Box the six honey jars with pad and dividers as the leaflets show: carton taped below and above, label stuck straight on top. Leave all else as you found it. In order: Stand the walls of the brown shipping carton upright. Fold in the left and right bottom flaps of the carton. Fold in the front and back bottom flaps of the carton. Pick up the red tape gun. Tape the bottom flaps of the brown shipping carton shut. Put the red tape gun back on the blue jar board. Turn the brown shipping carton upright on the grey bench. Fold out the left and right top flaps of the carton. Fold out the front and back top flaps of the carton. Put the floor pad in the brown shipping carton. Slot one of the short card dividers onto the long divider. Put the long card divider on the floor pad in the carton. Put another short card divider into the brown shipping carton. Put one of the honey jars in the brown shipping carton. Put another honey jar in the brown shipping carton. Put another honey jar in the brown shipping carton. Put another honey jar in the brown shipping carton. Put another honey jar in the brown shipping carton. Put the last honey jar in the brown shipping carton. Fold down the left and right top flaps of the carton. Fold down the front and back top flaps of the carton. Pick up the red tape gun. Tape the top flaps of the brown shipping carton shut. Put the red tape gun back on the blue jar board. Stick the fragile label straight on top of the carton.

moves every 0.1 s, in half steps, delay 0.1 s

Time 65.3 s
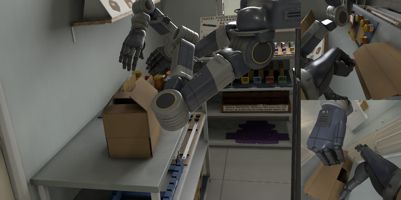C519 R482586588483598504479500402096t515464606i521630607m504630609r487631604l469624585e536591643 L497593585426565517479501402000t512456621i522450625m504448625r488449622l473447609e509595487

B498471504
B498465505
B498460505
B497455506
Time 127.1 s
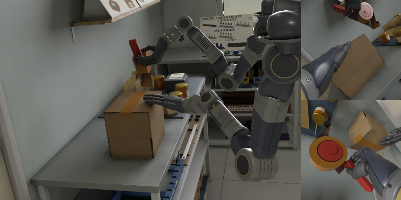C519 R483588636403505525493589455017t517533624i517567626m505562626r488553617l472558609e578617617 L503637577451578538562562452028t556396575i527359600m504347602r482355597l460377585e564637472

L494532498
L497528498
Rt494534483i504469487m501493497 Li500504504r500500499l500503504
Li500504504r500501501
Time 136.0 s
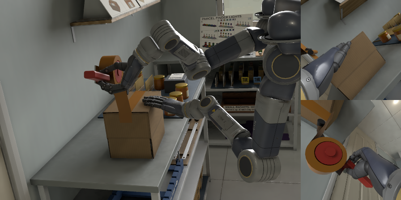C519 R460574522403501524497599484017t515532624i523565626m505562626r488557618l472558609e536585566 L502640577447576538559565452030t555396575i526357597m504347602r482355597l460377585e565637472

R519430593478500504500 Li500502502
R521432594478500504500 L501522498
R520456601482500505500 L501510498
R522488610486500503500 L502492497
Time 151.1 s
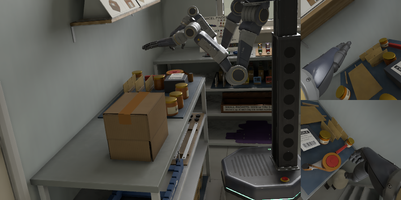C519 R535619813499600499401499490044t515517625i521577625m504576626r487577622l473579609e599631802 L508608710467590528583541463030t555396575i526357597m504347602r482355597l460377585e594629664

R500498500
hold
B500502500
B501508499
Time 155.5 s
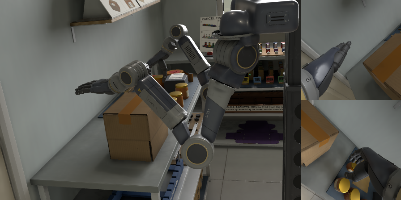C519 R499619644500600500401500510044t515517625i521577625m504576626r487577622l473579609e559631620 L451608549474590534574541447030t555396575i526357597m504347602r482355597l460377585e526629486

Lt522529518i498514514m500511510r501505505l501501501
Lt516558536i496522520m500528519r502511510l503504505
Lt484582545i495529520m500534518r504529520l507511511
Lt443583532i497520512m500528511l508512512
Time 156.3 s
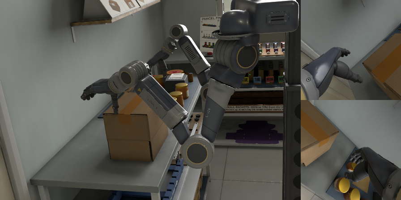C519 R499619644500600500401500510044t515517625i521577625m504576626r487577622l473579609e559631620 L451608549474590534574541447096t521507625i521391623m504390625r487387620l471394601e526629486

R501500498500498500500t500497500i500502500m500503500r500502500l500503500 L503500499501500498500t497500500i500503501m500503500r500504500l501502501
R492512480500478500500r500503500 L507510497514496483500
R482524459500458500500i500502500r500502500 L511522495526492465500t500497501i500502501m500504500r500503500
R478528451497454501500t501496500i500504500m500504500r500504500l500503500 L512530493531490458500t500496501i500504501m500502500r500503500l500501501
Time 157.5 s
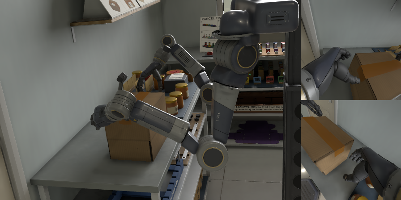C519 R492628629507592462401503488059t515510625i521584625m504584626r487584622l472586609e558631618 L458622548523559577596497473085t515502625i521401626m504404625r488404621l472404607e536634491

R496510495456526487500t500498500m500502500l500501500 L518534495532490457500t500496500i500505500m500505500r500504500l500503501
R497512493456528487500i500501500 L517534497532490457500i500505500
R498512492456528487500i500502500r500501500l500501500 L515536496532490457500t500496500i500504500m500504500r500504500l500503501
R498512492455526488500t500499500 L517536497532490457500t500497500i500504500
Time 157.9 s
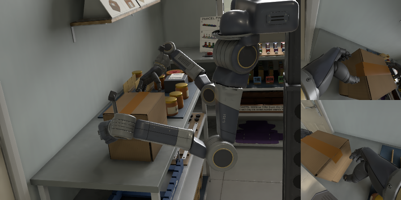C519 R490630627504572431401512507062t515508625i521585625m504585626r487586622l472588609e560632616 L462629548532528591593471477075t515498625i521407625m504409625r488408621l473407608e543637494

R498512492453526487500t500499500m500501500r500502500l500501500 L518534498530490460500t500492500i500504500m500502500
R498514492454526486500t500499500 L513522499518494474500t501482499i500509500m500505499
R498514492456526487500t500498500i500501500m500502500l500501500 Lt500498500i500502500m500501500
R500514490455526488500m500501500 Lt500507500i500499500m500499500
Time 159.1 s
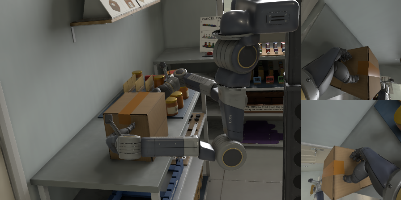C519 R487635618471500404417550526067t515506625i521588625m504588626r487588622l472590609e576638604 L465635550530500596583450475068t515494624i521412626m504412625r488411621l472409608e549638497

R497496486499500497500 L507496515501500498500
R498488489496500488500 L504488508498500489500
R495476489493498478500 L503476507494500477500
R494470491491498470500 L502470508490500469500t501499500m499499501
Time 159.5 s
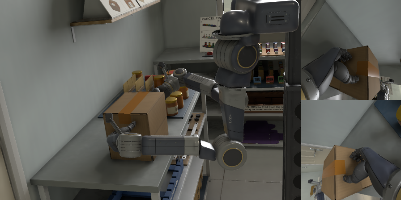C519 R486634617470500405419553526068t515506625i521588625m504588625r487588622l472590609e577638604 L466634551529500596581447475068t514495624i521412626m504412625r488411621l472409608e549638497

R494470491490498464500 L502472508489500466500
R494474491488498460500 L502476508488500460500e457488478
R492480490488496458500t500499500 L502480508488500458500
R492486490488496458500m500501501 L500486507486500457500t502499501
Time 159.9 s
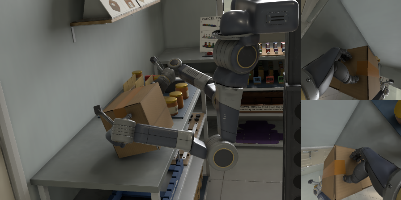C519 R485628617470500405436574520067t515506625i521588625m504588625r487588622l472590609e568636607 L465628551528500596564426481068t514495624i521412626m504412625r488411621l472409608e542636493

R492492490486498457500 L502492508487502455500
R492498490486498457500 L502500508487502455500
R492504490488496458500 L502506508487500455500t502498500m500498501
R492510490488496458500e478486539 L502512508489500456500t501498500i500501500m501500500
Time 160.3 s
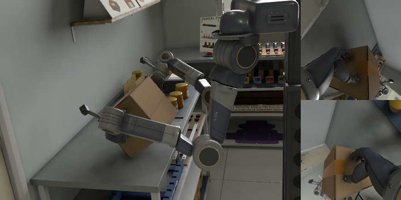C519 R483627617470500404464593511068t515506625i521588625m504588625r487588622l472590609e559633612 L463627551528500596536407489068t515495625i521412626m504412625r488411621l472409608e531633490

R492514490486498457500e498488559 L500516510489500456500t501492500i500504500m500502500
R494520491486498457500e501486562 L500520510487502455500t500487500i500507500m500504500
R494526491486498457500m500499501e496482555 L500526510487502455500t500489500i500505500m500503500
R492534490486498457500t500498499e492480548 L502534508486500457500t500493500i500502500m500502500
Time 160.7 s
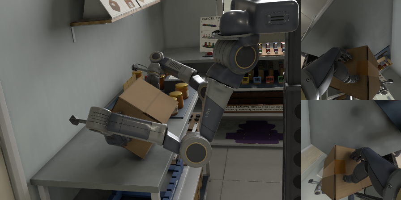C519 R481630617472501404496600502068t515506625i521588625m504589625r487588622l472590609e557629622 L462631551527500596504400499064t515493625i521414625m504412625r488411621l472409608e523628489

R492538490486498457500i500499500e485476540 L502540508488500458500t500497500i500499500
R494542491487498459500e481476531 L503544509489500459500t500499500i500498500m500499501
R493542493489500463500m500497501e477476523 L503544509488502460500t500501500
R494542491488500468500t500501501m500496501e473478515 L503544509489502466500i500498500
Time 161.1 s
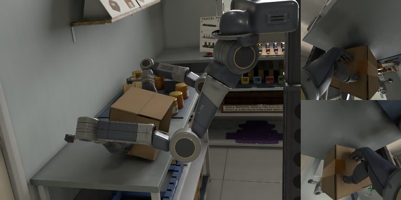C519 R480639617473501404529595493070t515504624i521589625m504590625r487588622l472590609e554625632 L461639551526499597472404507061t515490625i521416625m504414625r488411621l472409608e516624490

R496538492490500472500 L503540507491500470500t500502500i500498500
R500524500492500483500m500495501 L503526499495500482500i500498500
R503506509t500502500 L500508490499500494500
R508498517t500501500e502490518 L498500482t500501500i500499500m500498500
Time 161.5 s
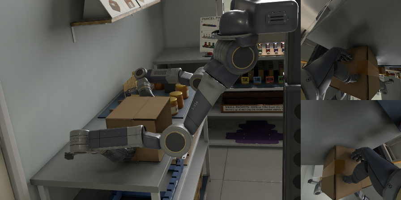C519 R479647617474501404548587487068t515505625i521588625m504588626r487588622l472590609e549620635 L460647550527500596452413513063t516492625i521414625m504414625r488411621l472409608e511621491

R510498521m500501500e506488523 L496498478t500503500i500498500
R506500516m500502499 L499498484
Li500499500
hold
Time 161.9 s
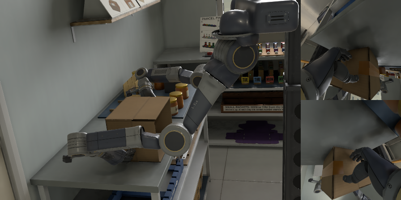C519 R480647621473500404548587487067t515506625i521588625m504587626r487588622l472590609e550619638 L459647547526500596452413513067t515494625i521412625m504412625r488411621l472409608e510620490

Rm500501500
R503498499
hold
R503500502
hold
R503498499
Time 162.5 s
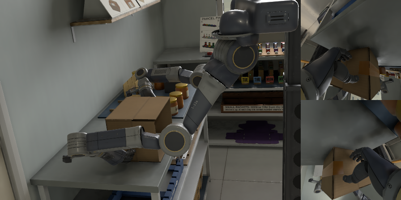C519 R480648621473500404548587487067t515506625i521588625m504588625r487588622l472590609e550618638 L459648547526500596452413513068t515494625i521412625m504412625r488411621l472409608e511620490

hold
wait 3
R501498498 L501496498
hold
hold
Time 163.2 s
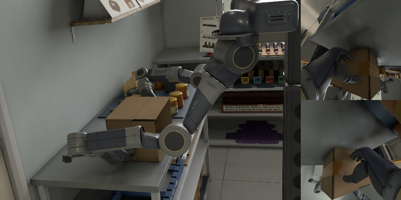C519 R480647621473500404548587487067t515506625i521588625m504588625r487588622l472590609e550618638 L459647547526500596452413513068t515494625i521412625m504412625r488411621l472409608e510620490

R503498499502500504500 L503498499501500503500
R504496498507500524500 L504496501506500523500
R507492497513500545500 L506494499513500545500
R508490498514500553500 L506492499516500555500
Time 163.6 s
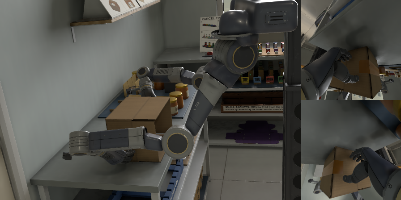C519 R480647621473500404537593490067t515506625i521588625m504588625r487588622l472590609e552620637 L459647547527500596463408510068t515494625i521412625m504412625r488411621l472409608e513621489

R506492499515500556500 L506492499515500556500
R506494499515500556500 L504494501515500556500
R506494499515500556500 L503494499515500556500
R506492499515502556500 L504494498515500556500
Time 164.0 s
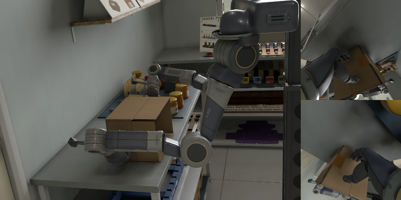C519 R481646621473500404494600502067t515506625i521588625m504588625r487588622l472590609e563629632 L460646547527500596505400498068t515494625i521412625m504412625r488411621l472409608e524629489

R506492499515502556500 L506494499516500555500
R505494496515500556500 L506494499516500555500
R505494496515500556500 L506494499515500556500
R506492499515500556500 L504494501515500556500
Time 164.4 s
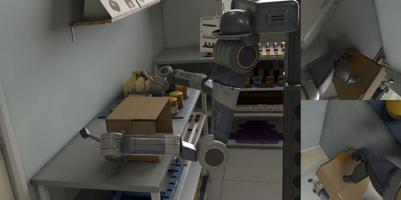C519 R482644620473500404453587514067t515506625i521588625m504588625r487588622l472590609e572634624 L461644546527500596546412487068t515494625i521412625m504412625r488411621l472409608e536634491

R506492499516500555500 L504492501516500555500
R506494499516500555500 L506492499516500555500
R505494496513500552500 L506494499515500552500
R503496492507502532500 L505498506509500533500
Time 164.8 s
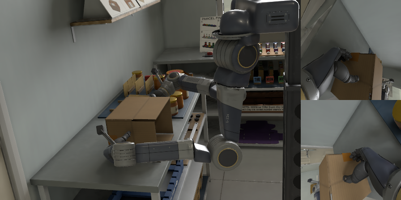C519 R482643620473501404422558523067t515506625i521588625m504588625r487588622l472590609e578637616 L462643546527500596578441478068t515494625i521412625m504412625r488411621l472409608e546637495

R499498487 L507500512
R499498484 L505498513
R497500483500498500500 L505498513
R497500483 L507498515
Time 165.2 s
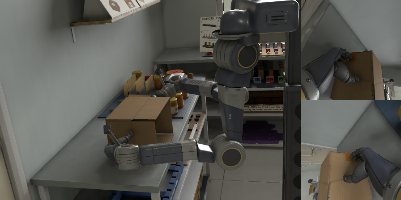C519 R482642618472500404417550524067t515506625i521588625m504588625r487588622l472590609e581638613 L462643549527500596583450476068t515494625i521412625m504412625r488411621l472409608e549638496

R497498486498500499500 L505498513
R498488492496500488500 L503488509496500488500
R497478491493500476500 L502480508493502476500t500499500m500499500
R497476491491500467500 L500476507491502467500
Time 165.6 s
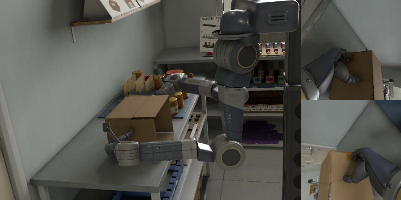C519 R481641616472500404420556523068t515506624i521588625m504588625r487588622l472590609e580638613 L462641550527500596580444478069t515495625i521412625m504413625r488411621l472409608e549638496

R495476489490498464500 L501476506490502464500e468492480
R495480489488498460500 L501480506488500460500
R495484489488498458500t501500500e475488536 L501486506488500458500t500499500
R495490489487498455500 L500492507487502455500i500501500
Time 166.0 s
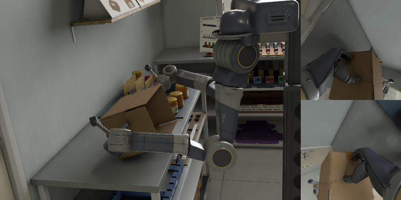C519 R480637616472500404439577518068t515506624i521588625m504589625r487588622l472590609e576636618 L461637550527500596561423483069t515495624i521411625m504412625r488411621l472409608e542636493

R495496489487498455500t501499500m501499501 L500496507487502455500m500499501
R495500489486498457500 L500502507486502457500
R495504489486500457500 L501506506487502455500t500498500
R495508489487500455500m500498501 L501510506487500455500
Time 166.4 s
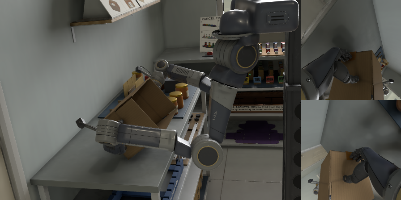C519 R479637616472500404468594510068t515506624i521588625m504589625r487588622l472590609e569633626 L460637550527500596532406491068t515495624i521412625m504412625r488411621l472409608e532633490

R495512489487498455500 L500514507487500455500
R495518489486498457500 L500518507489502456500
R493522488486498457500m500497501 L501522506489502456500
R493526488486500457500 L501526506487500455500
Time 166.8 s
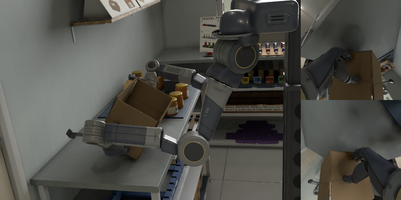C519 R477640616473501404501600501068t515505624i521588625m504589625r487588622l472590609e562629631 L459641549527500596499400500068t515494624i521412625m504411625r488411621l472409608e523628489

R495528489486500457500 L500530507487500455500
R495532489487500459500 L500534507489502459500
R494534491487500462500t499500500 L503536507490502462500
R494532491489500466500 L503534507489500466500m499500501
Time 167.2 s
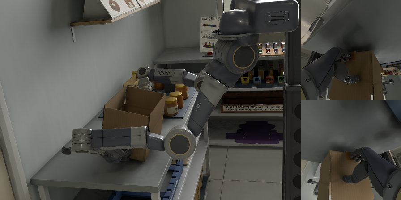C519 R476648615473501404533594492068t516505624i521588625m504589625r487588622l472590609e554623634 L458648549527500596467406509068t515494624i521412625m504411625r488411621l472409608e514623490

R496528492490500472500m500497502 L501532506493500471500
R500518500494502484500 L502518497495500482500
R505504511496502495500m500497501 L501504488
R509496518m500497500 L499498480
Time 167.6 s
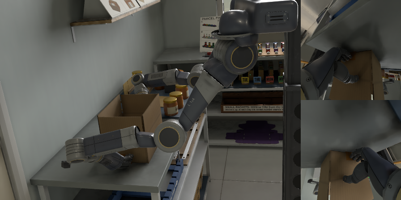C519 R475653616474501404548587488067t515505624i521588625m504587627r487588622l472590609e547618636 L457653548527500596451414514067t515494624i521412625m503411626r488411621l472409608e507617492

R508496520m500501499 L497498476t500501500m501500499
R505498513m500502499 L497498486500500500500
hold
R503500499
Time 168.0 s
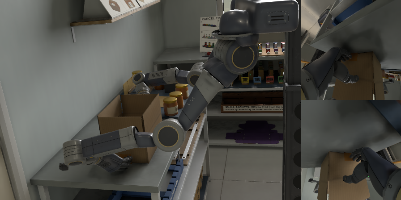C519 R476653619473500404548587487068t515505624i521588625m504587626r487588622l472590609e547616638 L456653545527500596451414514067t515494624i521412625m504411625r488411621l472409608e506616491

hold
R503494499501496503500t500501500r500499500l500499500 L504496498501504503500t500499500r500502500l500501501
R501476506509482516500t500506500i500497500m500498499 L499476494502518518500t500495500i500503500m500502500
R499456512516468530500t500503500i500498500m500498500r500498500l500498500 L494456491501532534500t500498500i500502500m500503500r500503500l500503501e476472489
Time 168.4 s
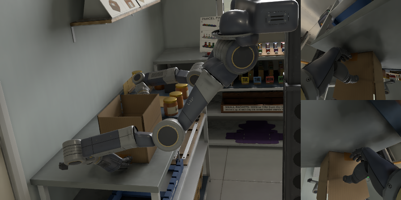C519 R477652619476500403547588489067t515506624i521588625m504588626r487588622l473589609e546616638 L456653545530500595454412515067t515494624i521412625m504411625r488412621l472409609e506616491

R498446513520460535500t500507500i500496500m500497500 L493446488502540540500t500493500i500504500
R501446513520458538500t500501500i500498500r500498500l500498500 L495444487503542541500t500499500i500501500m500503500r500502500
R502446511520460538500t500505500i500497500e490474522 L493444488502540543500t500496500i500503500m500501500l500500499
R502444511518460537500t500499500i500499500r500497500l500498500e494472527 L495444489502540543500t500501500i500501500m500502500r500502500l500500499
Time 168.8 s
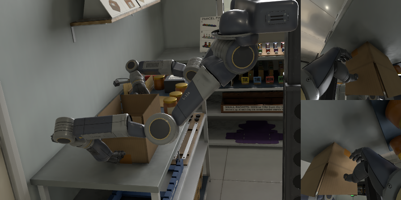C519 R477641622504513401520597513058t515511624i521584625m504585625r487586622l473587609e543611641 L455641542555512583489403522059t515489624i521416625m504415625r488414621l473414610e502610489

R501444513518460537500m500499500r500498500e492468529 L497444491503540541500l499499499e481470485
R502446511518460537500t500499500m499500500r500498500l500498500e494468527 L497444491503540541500t500501500i500501500m500503500r500503500e481462470
R502446508520460538500t500505500i500497500m500499500e497468529 L497446491503540541500t500496500i500502500m500501500l499499498e481454460
R501448506520460538500t500502500i500498500m500497500r500498500l500498500e504462537 L500450493502540540500t500498500m500503500r499502500l500496498e483450457
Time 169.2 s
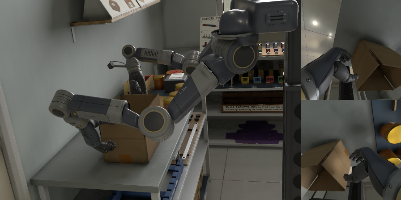C519 R478630625528532409486595529057t515511624i521583625m504584625r487583622l473585609e543605647 L454630539571531563527405517057t515489624i521417625m504417625r488417621l473416611e498604484

R502452504518460537500t500508500i500496500r500498500e507454543 L501454496501540542500t500493500i500504500l500501499e487450459
R502458501520460535500t500500499i500499500m500497500r500498500l500499500e511450544 L504458498503540541500t500499500i500502500r500502500e491462470
R503462499520460535500t500504500i500497500m500499500r500498500e513452541 L504462501503540541500t500495500i500503500m500501500l500503500e496478481
R503466495518460537500t500497500i500501500m500499500e512468528 L505466503503540541500t500502500i500499500e500486486
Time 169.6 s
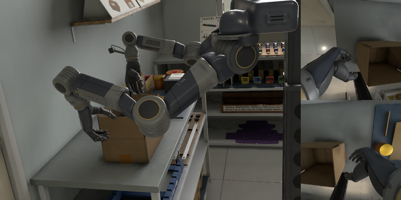C519 R478621627542555428451581533049t515516624i521580625m504581625r487581622l473583609e545596656 L454621537574554541558419502049t515484625i521421625m504419625r487419621l473416610e496594476

R503472492518460537500i500501500e511486515 L508472503503540541500i500499500
R502476489518460537500i500501500e510494510 L510476507503540541500
R502480489518460537500e513500509 L512480508501540542500
R502484487518460537500e513502509 L512484511501540542500t500501500
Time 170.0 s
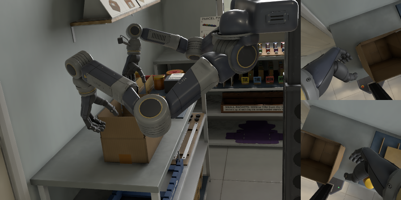C519 R478616626542576451422558523051t515514624i521580625m504580625r487580622l473583609e548592661 L455616538562576520578441479051t515485625i521420625m504420625r488420621l473418609e497592472

R504490483518460537500 L514490512503540541500
R504494481518460537500 L515494513503540541500t500501500
R504494481518460537500 L517496514503540541500
R504496481520458535500 L517496514503542538500
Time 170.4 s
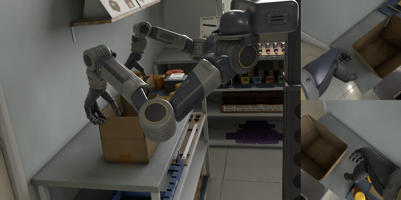C519 R478615623530592476405531502051t515514624i521580625m504580625r487580622l473583609e552593663 L457615540538592506582469452051t515486625i521420625m504420625r488420621l473418609e499595468

R504498481516458533500 L517498514504542537500
R502498479513456531500m500499500l500499500 L516498516503542534500e519514486
R502500479509454526500 L516498516505546528500e515510489
R502500479508452520500r500498500l500497500 L516498516504548522500t500498500i500503500m500503500r500502500l500502500
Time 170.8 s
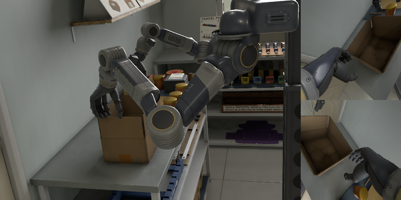C519 R478615620510599494404508472051t515514624i521580625m504580625r487580622l473582609e557597663 L459615543513599499567491427052t515486625i521420625m504420625r488420621l473418609e504598465

R500500478506450516500t500507500i500496500m500498500e503504499 L518500517503550517500t500493500i500504500m500502500
R500498478502446511500t500503500m500496500r500497500l500496500e494496498 L518500517504552512500t500497500m500503500r500503500l500503500
R500498478501444506500t500507499i500496499m500497499r500497500e482492495 L516500518503554507500t500493499i500504500m500502500r500503500l500503500
R499498477501444503500t501518497i500490499m500494499r500496500l499497500e471488492 L515498520501556503500t501484497i500509499m500506499r500504500l500504500
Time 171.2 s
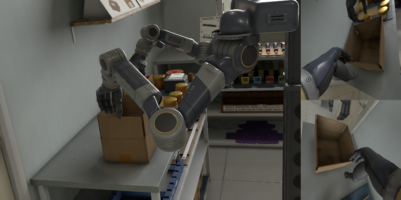C519 R477615615501600500423501437044t515518624i521576625m504577625r487578622l473578609e558598663 L462615547501600500534500406044t515482625i521424625m504423625r488422621l473420609e506600464

R497500476500442500500t500502500i500498500m500499500e464484490 L515498520500558500500t500497500i500502500m500501500
R495500472500444500500t501509499i500494500m500496500r500497500l500498500 L515498525500558500500t501491498i500506499m500504499r500503500l500503500
R489498452500450500500t500493502i500502501m500499501 L522498546502550501500t499507501i500498500m500501500
R485500429500460500500t500494501 L528502565500540500500l500501500
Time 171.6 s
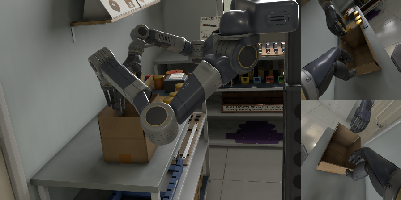C519 R475615609500600501456501410028t516528623i521570625m504573625r487574622l472576609e550595661 L465615553500600500491500400028t516472623i521431625m504427624r488426621l473425609e500597469

R486516432500474500500 L526516564500526500500
R491534450500484500500i500501500 L518532551500514500500
R496550473e496518485 L512548528500508500500e503516517
R501556498e512522496 L504556501e514522497
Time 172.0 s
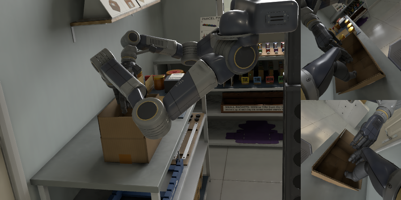C519 R472620596501600501474501404037t515521624i521573626m504573626r487573622l473576609e541595653 L470620565500600500473500404037t515479624i521428625m504427625r488427621l473425609e496597480

R514536543e530520513 L492538456e524522473
R523512579e541512528 L481514422e528514456
R522504573e536506525 L483506425e524508461
R517510553 L490510447e518506474
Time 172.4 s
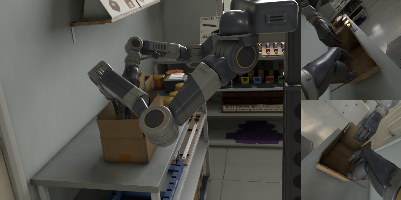C519 R475627607500600500473500404034t516524624i521573626m504573626r487573622l473575609e547598656 L467627555500600500473500404034t515476624i521428625m504427625r488427621l473425609e500601474

R511518541500500500500 L491518460t501504501
R508524537t499494501 L490524464t501505501
R509530533t498492501 L491532467t501508502
R510536528t498490501 L493536471t501510502
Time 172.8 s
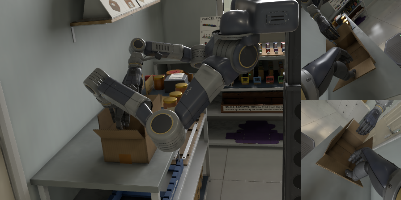C519 R477631615500600500473500404030t516528623i521573626m504573626r487573622l473575609e552600658 L465631547500600501473501404030t515472623i521428625m504427625r488427621l473425609e504603470

R506540523t498488502 L496540478t500511502
R505540518t498488502 L497540483t500512501
R505526511t498489501 L500526490t500511501
R502502501t499492500 L503502499
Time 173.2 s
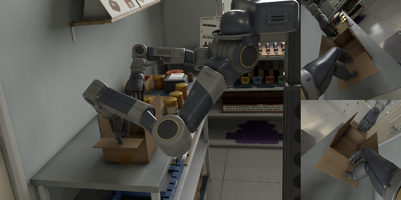C519 R478639619500600500473500404038t515520625i521573626m504573626r487573622l473575609e555604658 L464639542500600500473500404037t516479625i521428625m504427625r488427621l473425609e508607468

R496454485e484476506 L510456514e484480499
R491410470t500498500e467456509 L518410527t500503500e469462503
R490396462t500501500e459450503 L525394534t500500499e463456508
R487404452t500503500e453452494 L531404540t500497500e463458516
